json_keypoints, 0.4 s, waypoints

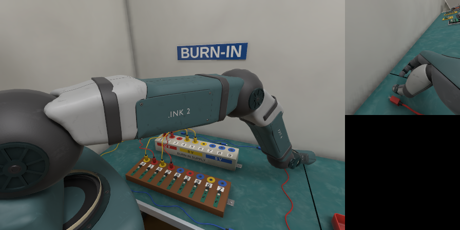R 834 -172 39, 74 38 -56, 45 -89 0, 14, tips 15 26 124, 15 67 125, 6 44 74. Base. Camera 62 -236 508, 64 66 -39, 70 -71 -6
{"arm": {"points": [745.4, -217.5, 106.2, 826.2, -157.1, 39.0, 841.7, -187.5, 39.0], "thumb": [14.9, 26.4, 124.2], "index": [15.3, 67.1, 125.1], "middle": [6.5, 43.8, 74.2]}, "base": [0.0, 0.0, 0.000]}

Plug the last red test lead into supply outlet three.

{"arm": {"points": [732.6, -191.8, 87.8, 811.6, -129.1, 20.6, 827.9, -158.8, 20.5], "thumb": [15.1, 26.7, 124.1], "index": [15.2, 67.3, 125.1], "middle": [6.4, 43.7, 74.2]}}
